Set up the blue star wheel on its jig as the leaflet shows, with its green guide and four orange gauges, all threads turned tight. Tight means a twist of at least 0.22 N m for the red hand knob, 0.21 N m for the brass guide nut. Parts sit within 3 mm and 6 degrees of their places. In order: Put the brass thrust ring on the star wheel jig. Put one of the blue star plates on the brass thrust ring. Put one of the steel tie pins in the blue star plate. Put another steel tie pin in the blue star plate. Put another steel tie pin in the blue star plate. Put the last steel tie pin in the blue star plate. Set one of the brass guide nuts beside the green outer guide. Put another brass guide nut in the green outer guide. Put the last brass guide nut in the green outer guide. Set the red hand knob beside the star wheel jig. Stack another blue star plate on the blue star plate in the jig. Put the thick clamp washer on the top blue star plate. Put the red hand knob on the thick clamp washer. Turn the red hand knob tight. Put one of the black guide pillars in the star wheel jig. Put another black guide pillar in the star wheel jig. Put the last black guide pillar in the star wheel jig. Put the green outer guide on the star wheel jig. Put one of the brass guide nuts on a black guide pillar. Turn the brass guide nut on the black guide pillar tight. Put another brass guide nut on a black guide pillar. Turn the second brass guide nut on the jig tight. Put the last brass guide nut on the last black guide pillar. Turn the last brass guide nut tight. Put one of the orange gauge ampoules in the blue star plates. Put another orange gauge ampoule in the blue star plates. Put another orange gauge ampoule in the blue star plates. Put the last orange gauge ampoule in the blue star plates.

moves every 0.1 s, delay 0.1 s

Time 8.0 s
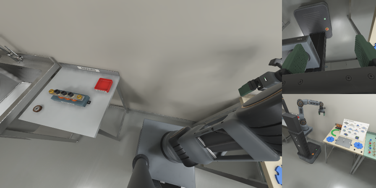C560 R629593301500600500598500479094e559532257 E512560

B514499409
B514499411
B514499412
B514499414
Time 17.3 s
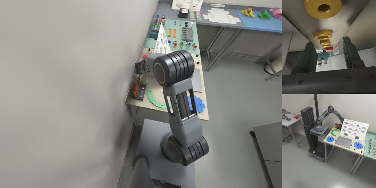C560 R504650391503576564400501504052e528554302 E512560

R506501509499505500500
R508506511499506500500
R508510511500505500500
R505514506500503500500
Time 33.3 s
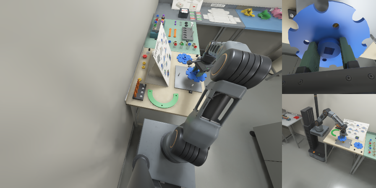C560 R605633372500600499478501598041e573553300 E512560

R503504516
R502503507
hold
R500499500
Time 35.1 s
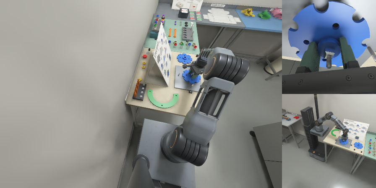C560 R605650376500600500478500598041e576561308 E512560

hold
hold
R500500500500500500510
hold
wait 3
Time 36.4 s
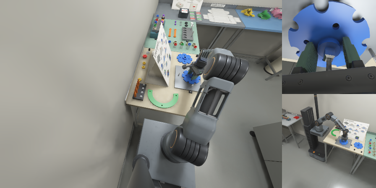C560 R605650376500600500478500598051e575561307 E512560

R491493499500499502500
R488493497500498503500
R485492496499498503500
R480489494499498504500
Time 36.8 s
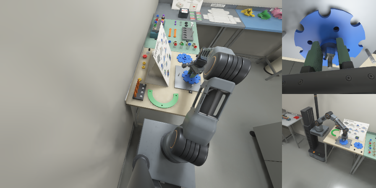C560 R601647375497600500476500597025e574558306 E512560

R474487492500499504500
R466483486499500504500
R460481480498502503500
R458483473497505501500
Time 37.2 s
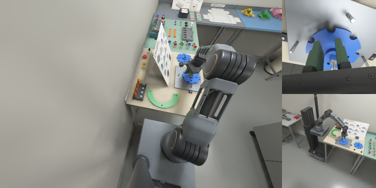C560 R591642372492600499475499597025e569553302 E512560

R460487467497508498500
R462492463497509495500
R462496462497509493500
R461500464498508492500
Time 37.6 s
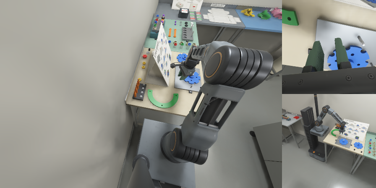C560 R572636356496600495486504599025e558540287 E512560

R458502467500506492500
R455503473503503493500
R452504480505501494500
R449505489506499496500
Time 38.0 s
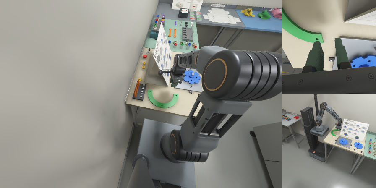C560 R554637344507600498494503600025e550535276 E512560

R446505496506497497500
R446506504505496499500
R446507510504497502500
R448509517503499504500
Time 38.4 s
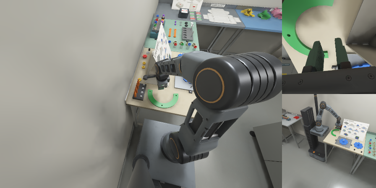C560 R534639342511599506491496599025e545535276 E512560

R451511522500501505500
R458512524497502505500
R466512524495503506500
R477509518495503506500
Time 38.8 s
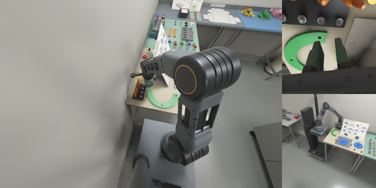C560 R514643349506600506492495600025e537540285 E512560

R487506512496502504500
R494503506498501502500
hold
hold
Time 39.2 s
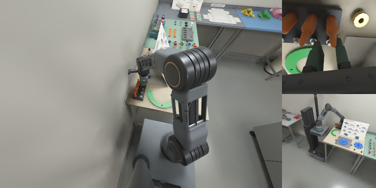C560 R507646355501600500495500600025e533545293 E512560

hold
hold
R501504500
R501508500
R501513500
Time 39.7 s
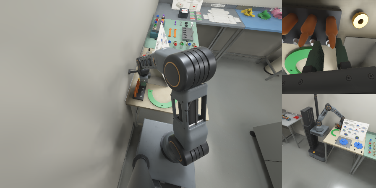C560 R507647355500600500495500600025e533546293 E512560

R500516500
R500515500
R500511500
R500505500
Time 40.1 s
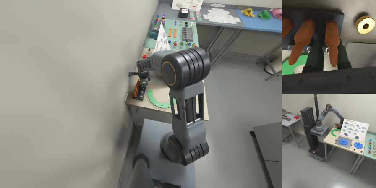C560 R507652355500600500495500600025e532548296 E512560

hold
hold
R501503499499500499475
hold
hold
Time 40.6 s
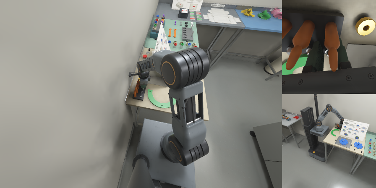C560 R507653355499600500495500600025e532548296 E512560

hold
hold
hold
hold
hold
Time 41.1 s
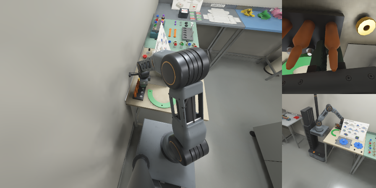C560 R507653355500600500495500600014e532548296 E512560

R500498500
R502492499
R507484496502502498500
R515479492505504496500
R525475486505506493500
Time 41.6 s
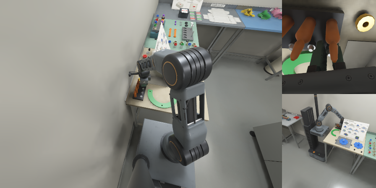C560 R508650354501600501496499600014e533546293 E512560

R534472481503507493500
R540473478500505494500
R544476478496503495500
R548482481494500498500
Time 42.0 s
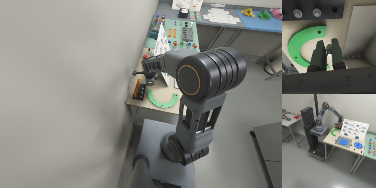C560 R521639347510599505504494600014e540538281 E512560

R551487486493498500500
R553494495494498502500
R552501505496499502500
R552506515499501502500
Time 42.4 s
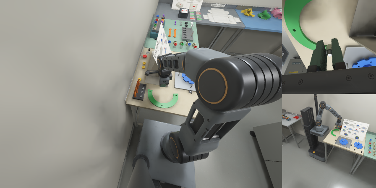C560 R542633342510599497503503600014e547535275 E512560

R550509522502503502500
R546510527503505501500
R543511531504507500500
R541512535503508501500
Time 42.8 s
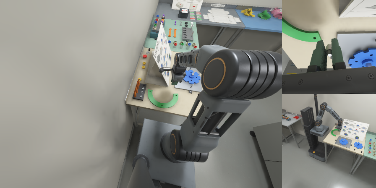C560 R565637351507600498508501600014e555539285 E512560

R540512537503508502500
R539512538502507502500
R538512538502506502500
R534512536501504503500
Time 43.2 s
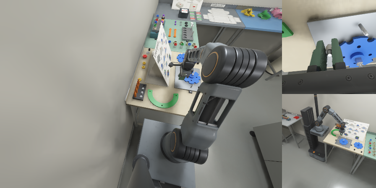C560 R582641367504600500519499598014e563548298 E512560

R530511531500502503500
R521509522500500503500
R513506514
R506503507
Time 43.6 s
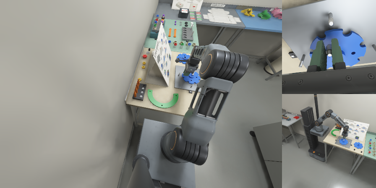C560 R593646378500600500521500598014e570558306 E512560

R502501503
hold
hold
R500503500
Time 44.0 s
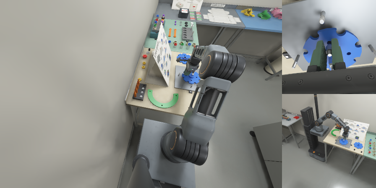C560 R594646379500600501521500598014e570558307 E512560

R500507501
R500509501
R500508501
R500505500
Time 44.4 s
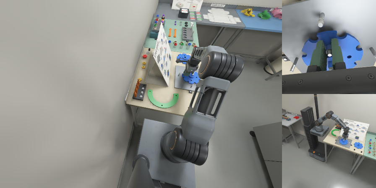C560 R594649379500600500521500598014e570559308 E512560

hold
hold
hold
R500500500500500500510
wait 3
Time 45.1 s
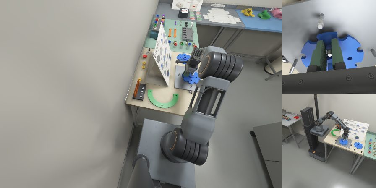C560 R594650379500600501521500598014e570560308 E512560

hold
hold
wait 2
R499494499501500499500
R496487498503500498500
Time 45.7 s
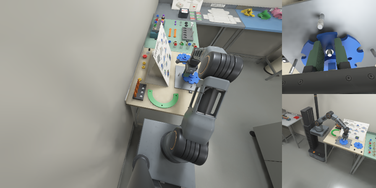C560 R594649379500600501521499598024e570559308 E512560

R489478491505502496500
R481473483505503494500
R472475474504503495500
R465481468502503497500
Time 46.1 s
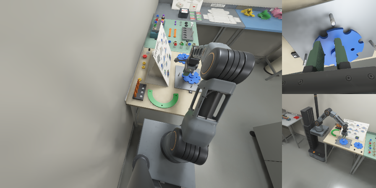C560 R588640374506600507523491597024e566551301 E512560

R461488463499503499500
R459494462498502500500
R457498462497502502500
R457499463496501503500
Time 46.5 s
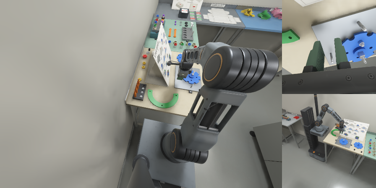C560 R569636357508599506527492596024e555539284 E512560

R456501465496500503500
R454503468497500502500
R451504474497499501500
R449505481
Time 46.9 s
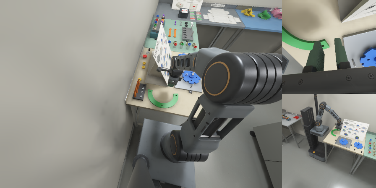C560 R552636344506600503528496596024e551535277 E512560

R447508490498499501500
R445510499
R445511507499501501500
R446513511499501502500
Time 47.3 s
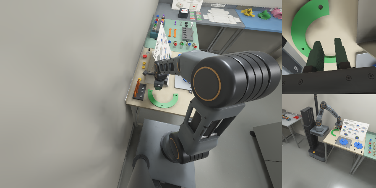C560 R530640341506600501527498596024e545536276 E512560

R450513513499501503500
R456512512500502504500
R468509509500502504500
R480506505
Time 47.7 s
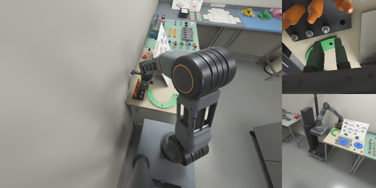C560 R510645346502600500529499596024e535541286 E512560

R490503503
R496501501500500501500
hold
hold
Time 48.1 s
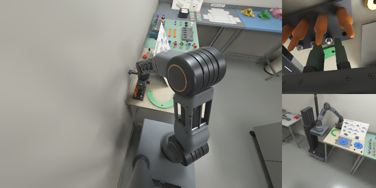C560 R507646346500600500530500596024e534542287 E512560

R500504500
R500508500
R500513500
R500516500
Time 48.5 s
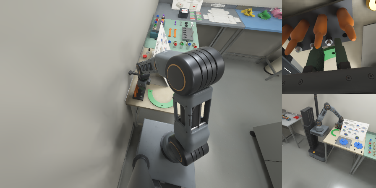C560 R507648346500600500530500596024e534542288 E512560

R501515500
R501511500
R500505500
hold
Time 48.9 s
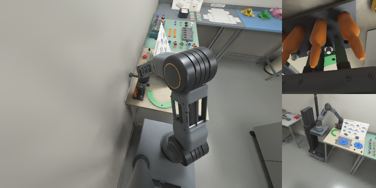C560 R507653347500600500530500596024e533544291 E512560

R500503500499500499476
hold
hold
hold
hold
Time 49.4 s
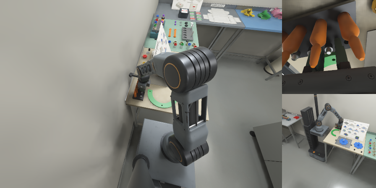C560 R507653347499600500530500596020e533544291 E512560

hold
hold
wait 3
R501497500
R503491499500501499500
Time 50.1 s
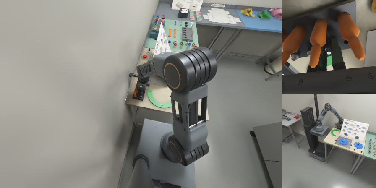C560 R507653346500600500530501596013e533544291 E512560

R514486496500507499500
R529486490499514499500
R542486487498520500500
R548487486498523501500
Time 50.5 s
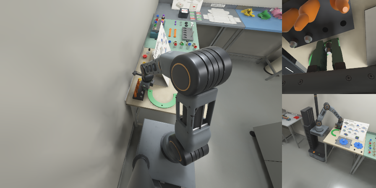C560 R518647343500600498546501589013e539540285 E512560

R553488487499524501500
R555488491499524501500
R554490499500524502500
R554493507501524502500
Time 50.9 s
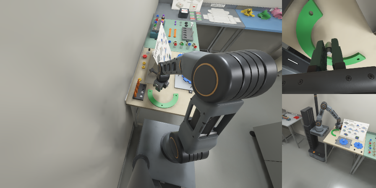C560 R540642340497600498574504567013e548536278 E512560

R554496514500523500500
R552499520498523499500
R552502523497523498500
R553503523497524497500
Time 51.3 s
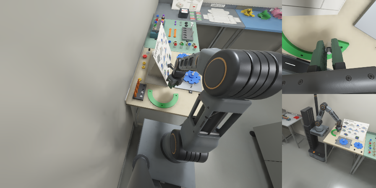C560 R562641347496600497592505538013e555538283 E512560

R553504522497524497500
R552505523498524498500
R552506524500523498500
R551506524501522497500
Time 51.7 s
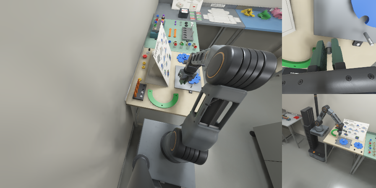C560 R584643357497600495600503504013e564545293 E512560

R547506524502520497500
R540506522504518498500
R529505516504512499500
R518504510503507499500
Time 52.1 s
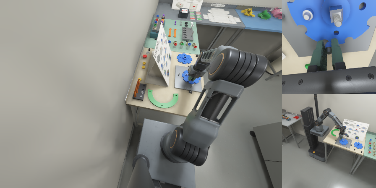C560 R601645365499600499598501479013e572552299 E512560

R508502506501503499500
hold
hold
hold
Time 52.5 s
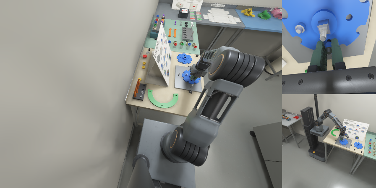C560 R603646367500600500597500476013e573553300 E512560

R500504500499500500500
R500507500498500501500
R500509500
R500508500499500500500
R500506500
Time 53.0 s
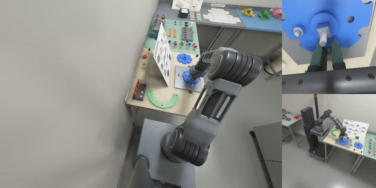C560 R603649367499600498597500476014e574555302 E512560

hold
hold
R500500500500500500510
hold
hold
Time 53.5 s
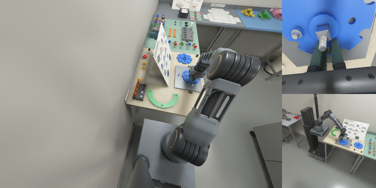C560 R603650367500600498597500476014e574555302 E512560

hold
hold
hold
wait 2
R499494499500500499507
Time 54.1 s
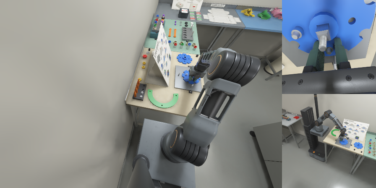C560 R603650367500600498597500476024e574555302 E512560

R497488496500501498500
R489480488500504495500
R479476482501507493500
R467476478502509494500
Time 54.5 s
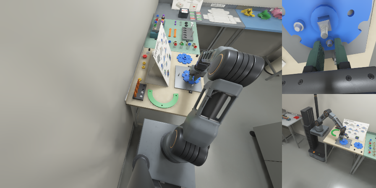C560 R600644363505600498596495473030e569548296 E512560

R458481476502511497500
R453488476502511500500
R449493477501511501500
R448498478500510502500
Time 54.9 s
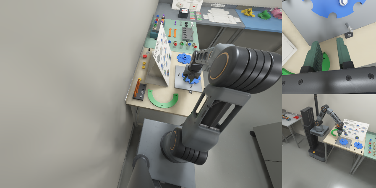C560 R582637353509600500591492458031e559539284 E512560

R447501479499508503500
R447502480499507503500
R447504481499507502500
R446505484498506501500
